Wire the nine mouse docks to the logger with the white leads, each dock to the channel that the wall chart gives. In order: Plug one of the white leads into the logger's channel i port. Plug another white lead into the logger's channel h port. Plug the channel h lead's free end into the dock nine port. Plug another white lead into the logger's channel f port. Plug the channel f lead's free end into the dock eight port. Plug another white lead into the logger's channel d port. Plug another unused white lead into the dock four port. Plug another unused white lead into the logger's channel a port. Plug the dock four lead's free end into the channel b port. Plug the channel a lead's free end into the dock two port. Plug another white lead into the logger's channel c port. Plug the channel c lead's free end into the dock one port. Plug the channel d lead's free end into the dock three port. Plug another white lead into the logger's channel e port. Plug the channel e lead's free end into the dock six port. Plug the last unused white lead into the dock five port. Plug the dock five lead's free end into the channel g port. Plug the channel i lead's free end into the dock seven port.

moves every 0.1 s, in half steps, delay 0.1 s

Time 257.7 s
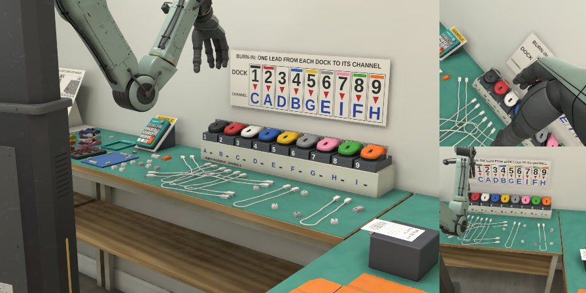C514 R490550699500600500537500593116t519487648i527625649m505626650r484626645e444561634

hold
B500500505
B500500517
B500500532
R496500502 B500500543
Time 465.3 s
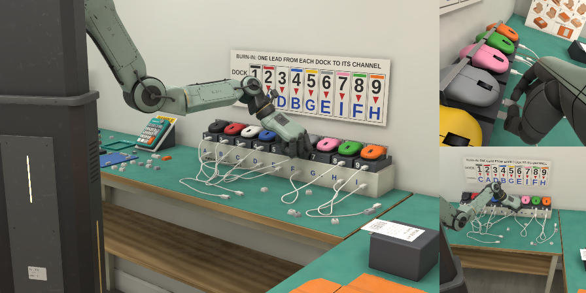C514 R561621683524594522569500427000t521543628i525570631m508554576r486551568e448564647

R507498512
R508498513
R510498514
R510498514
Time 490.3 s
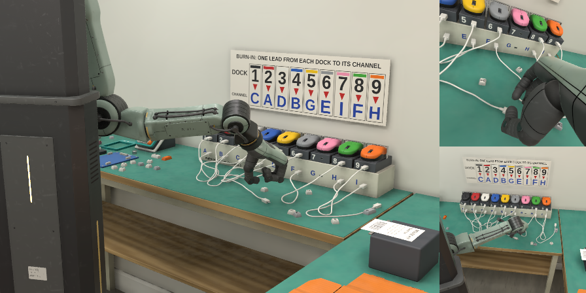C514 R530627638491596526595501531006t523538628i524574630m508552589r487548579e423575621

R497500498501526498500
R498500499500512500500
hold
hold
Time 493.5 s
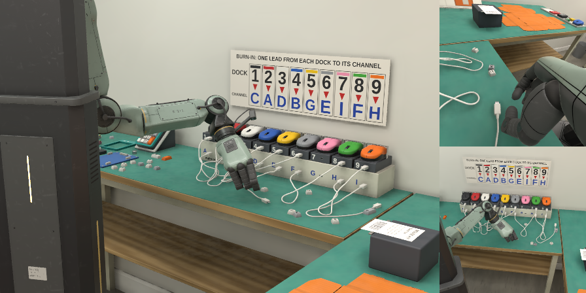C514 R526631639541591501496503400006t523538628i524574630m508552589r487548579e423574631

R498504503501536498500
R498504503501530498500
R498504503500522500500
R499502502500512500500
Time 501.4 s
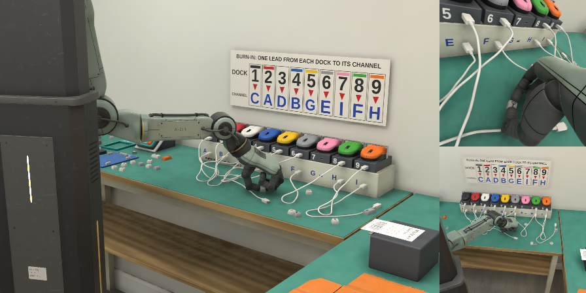C514 R534642664501597524600500497008t523536629i524571631m508554576r486552567e420575627

Rt500494500i499509499m500498508r500497507
Rt500496500m500498509r500497508
Rt500499500m500499509r500498508
Rt500501500r500499505
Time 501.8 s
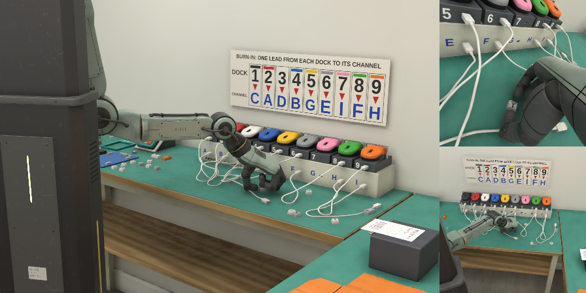C514 R534642664501597524600500497016t523531629i523580630m508552585r487549576e420575627

Rm500501504r500500504
hold
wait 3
R500496500
R500490500
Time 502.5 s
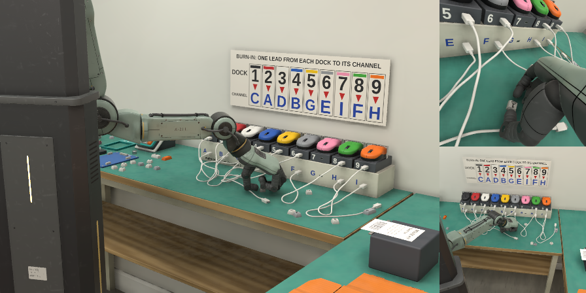C514 R534641664501597524600500497016t522532629i523580630m508553589r487549580e420575627

R500484500
R500478500
R498480499502504501500
R499484494502512501500
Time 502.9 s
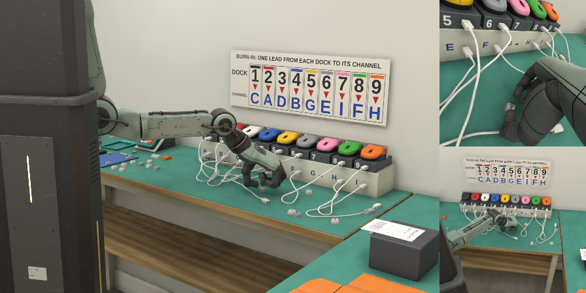C514 R534637664501597524600499496016t522532629i523580630m508553589r487549580e419575626

R497492491502522501500
R496494488502530501500
R496498488502534501500
R496498488500536500500
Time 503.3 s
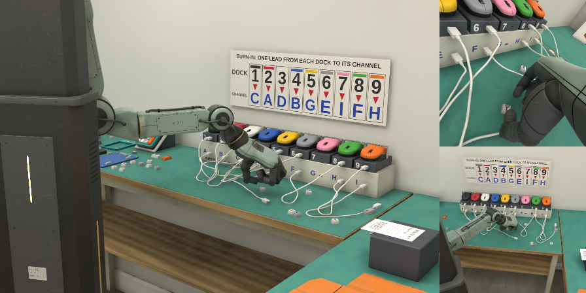C514 R533636662505597525598501478016t522532629i523580630m508553589r487549580e417575626

R496498488501536498500
R496498488501536498500
R494500487502536501500
R494500487502536501500
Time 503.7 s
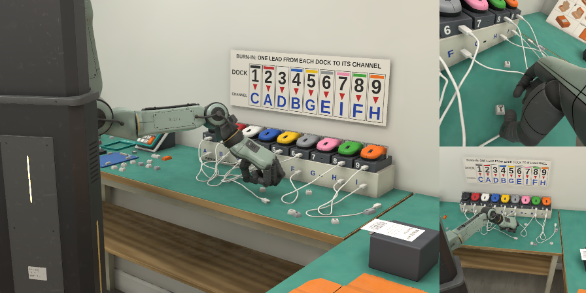C514 R533635659513596524588501452016t522532629i523580630m508553589r487549580e416575627

R496498488501536498500
R496498488501536498500
R496498488502534501500
R496498488502534501500
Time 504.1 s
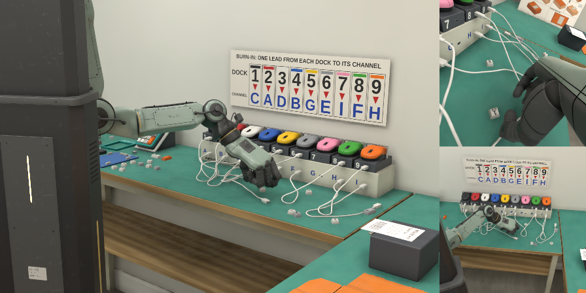C514 R532635656519596521571501430016t522532629i523580630m508553589r487549580e417575628

R498498489501536498500
R496500488501536498500
R495500490500536500500
R497498491500536500500
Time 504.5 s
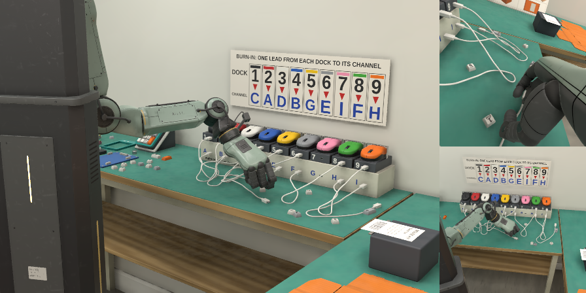C514 R531635653526595517549502413016t522532629i523580630m508553589r487549580e421575631

R498498489500534500500
R498498489501534498500
R496498488501536498500
R496498488500536500500
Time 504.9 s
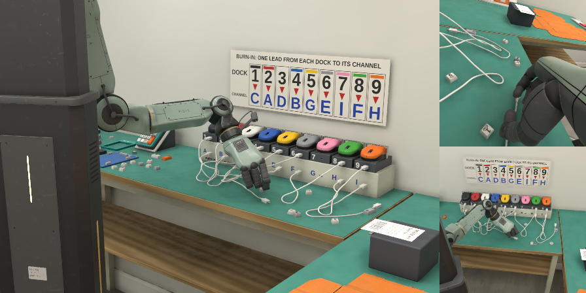C514 R530634650531595509521502402016t522532629i523580630m508553589r487549580e426574634

R498498489500536500500
R498498489501536498500
R498498489501536498500
R498498489500536500500
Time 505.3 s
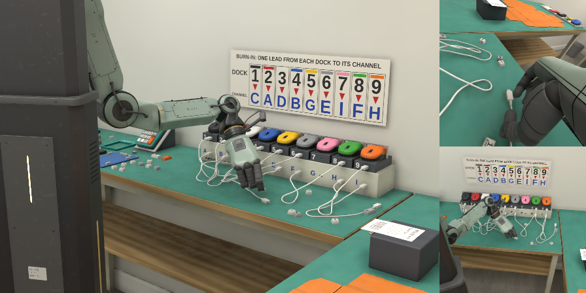C514 R530634647534594501497503400016t522532629i523580630m508553589r487549580e433572637

R496498488500534500500
R498498489500534500500
R498498489500536500500
R498498489499536497500
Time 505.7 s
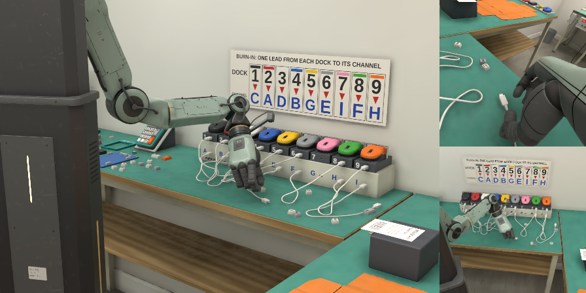C514 R529633644534594492470503405016t522532629i523580630m508553589r487549580e440569641

R498498492499532497500
R498498492500526500500
R499500494500518500500
R499500497
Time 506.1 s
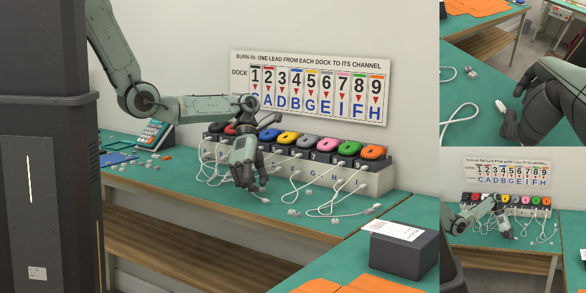C514 R529633642533593485449504414016t522532629i523580630m508553589r487549580e446566642

hold
hold
R507506497500508500500t500502500i500498500
R512514496500518500500t500503500
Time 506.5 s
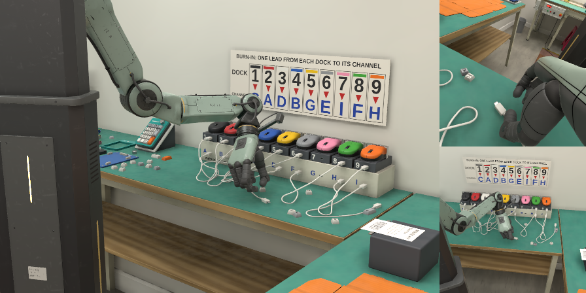C514 R529633641532593484447504415016t522532629i523580630m508553589r487549580e448565643

R519522496502524501500t500502499i500498499r500500499
R520528494502526501500t499500500i500499500r500499500
R513530494499520502500t500501500r500500501
R505528496500510500500t500501500i500498500r500500499
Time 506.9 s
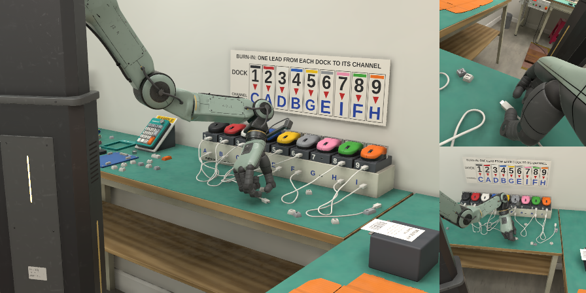C514 R533639640529593478433504426013t522534628i523578630m508553589r487548579e460558646

R501518498t500501500i500499500r500501500
hold
Rt500502499i500498499m500500499r500500499
Rt501504498i501496498m500500496r500500496
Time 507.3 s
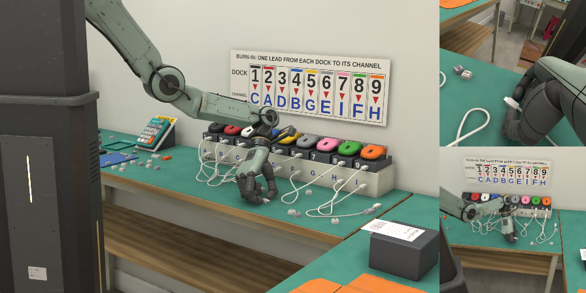C514 R533642640528593478431504428011t522535629i523577630m508553589r487549579e462557647

Rt501507497i501493497
Rt501512495i502489495m500500496r500500496
R500498500t499498502i499502502m499500504r500500504
Rt500498502i500501502r500500504
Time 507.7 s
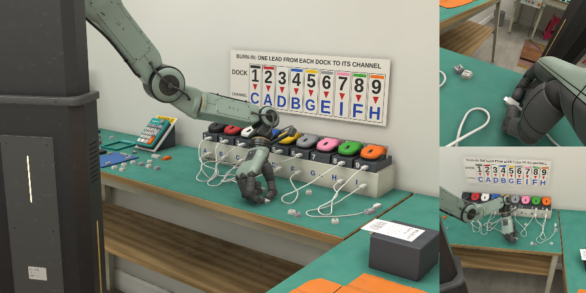C514 R533642640528593478431504428002t523541626i525571627m508553585r487549575e462557647

Rt501505498i501494498m500500501r500500501
Rt502517492i503483492m500500496r500500496
Rt502517492i503483492r500500496
Ri503486493m500500496r500500497
